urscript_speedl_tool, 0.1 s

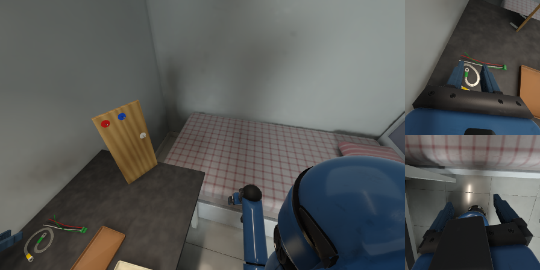R 191 803 386, -1 95 32, 100 1 -2, 94. L -714 680 196, 9 65 76, 99 0 -11, 40. Camera 1581, 0 66 75, 100 0 0

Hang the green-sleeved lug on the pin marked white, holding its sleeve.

speedl(in_tool([-0.023, 0.001, 0.072, 0.00, 0.00, 0.00]), a=5) # right
rq_move(0) # right
speedl(in_tool([-0.060, 0.000, 0.053, 0.00, 0.00, 0.00]), a=5) # left
rq_move(148) # left
